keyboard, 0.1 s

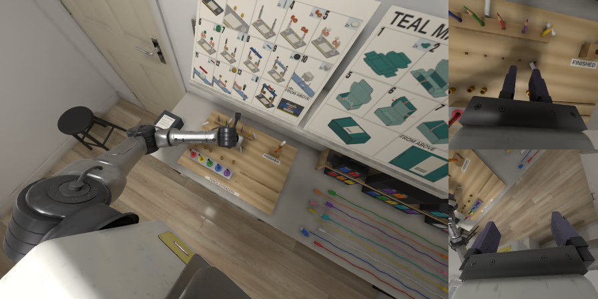R 348 218 -143, 0 100 0, 50 0 -87, 94. L 54 677 322, 25 89 39, 86 -1 -51, 26. Base. Head 37 69. Camera 814, 0 93 36, 100 0 0

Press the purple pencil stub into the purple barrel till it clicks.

L> d10 f4 w20
